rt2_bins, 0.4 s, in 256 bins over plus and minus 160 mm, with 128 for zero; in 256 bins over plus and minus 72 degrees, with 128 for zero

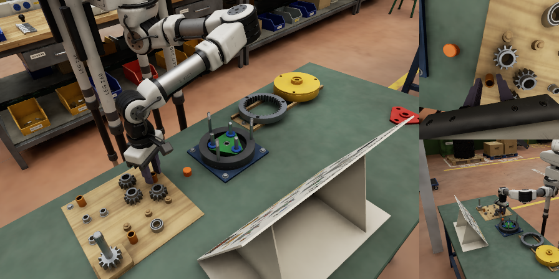R 575 -232 24, 1 0 -100, 45 -90 0, 32. Base. Camera 1132 -438 591, -62 46 -63, 64 76 -8

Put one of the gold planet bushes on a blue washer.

0 128 128 128 129 128 128 235 128 128 128
